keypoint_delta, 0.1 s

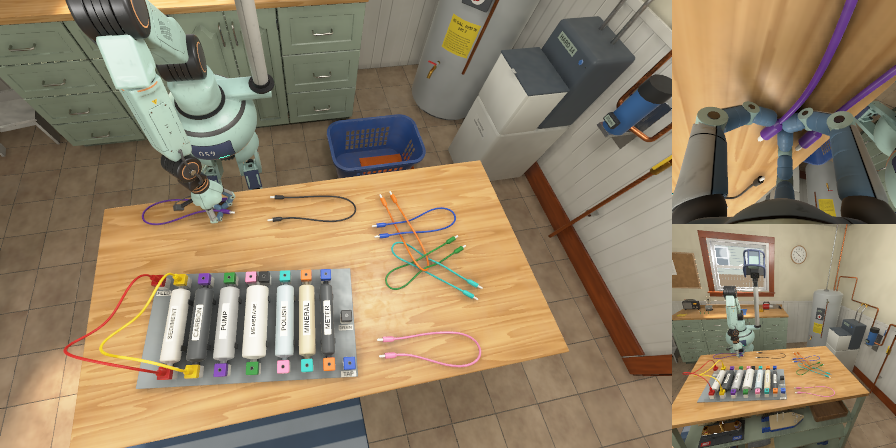R -335 935 498, 14 99 0, -6 1 100, 8, tips 0 -17 132, 4 4 131, -10 8 130. Base. Camera 937, 4 90 44, 100 -4 0

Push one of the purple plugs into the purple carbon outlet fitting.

R500501500500500508500500492t500510495i491493492m507494495 B500500500
